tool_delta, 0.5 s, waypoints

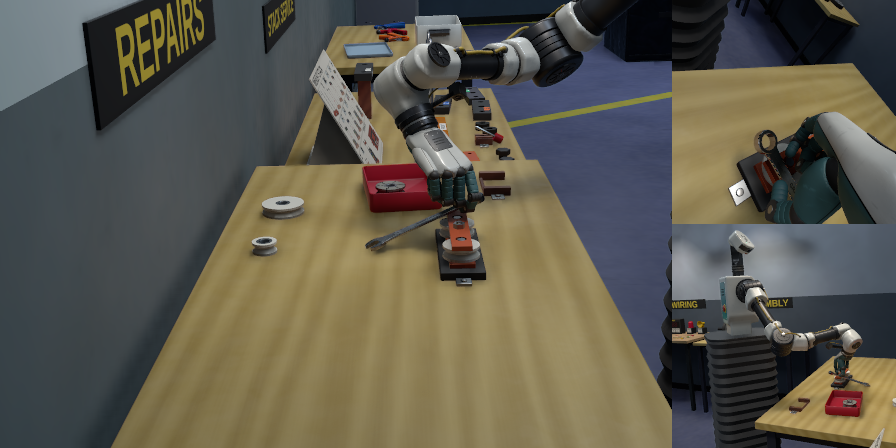R 170 483 1405, 6 100 3, 51 0 -86, 16, tips 17 25 106, 17 69 108, 7 43 74, -10 40 66, -22 39 59. Base. Camera 534, -1 33 94, 100 4 0

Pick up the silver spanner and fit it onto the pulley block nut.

R448480509492528541499t500500500i500500500m500500500r500500500l500500500 B500500500
